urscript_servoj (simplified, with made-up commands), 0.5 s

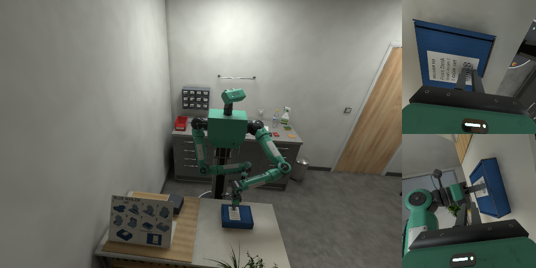R joints 27 -9 -84 94 135 113 -6, 441 132 1055, 87 -31 -38, -36 12 -93, 10. L joints 63 28 -91 95 64 -79 -18, 540 88 957, 1 0 -100, -100 -5 -1, 14. Torso joints 851. Base. Camera 1514 -89 2122, -87 -8 -49, -10 99 2
right: servoj([0.4717, -0.1568, -1.4676, 1.6323, 2.3563, 1.9803, -0.1108])
right: rq_move(231)
left: servoj([1.0940, 0.4851, -1.5810, 1.6561, 1.1122, -1.3815, -0.3067])
left: rq_move(223)
set_torso([0.851])
set_base([0.000, 0.000, 0.0000])

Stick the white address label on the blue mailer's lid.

right: servoj([0.4781, -0.1644, -1.4636, 1.6480, 2.3524, 1.9958, -0.1328])
right: rq_move(185)
left: servoj([1.1415, 0.5220, -1.5613, 1.7190, 1.1656, -1.4216, -0.3000])
left: rq_move(162)
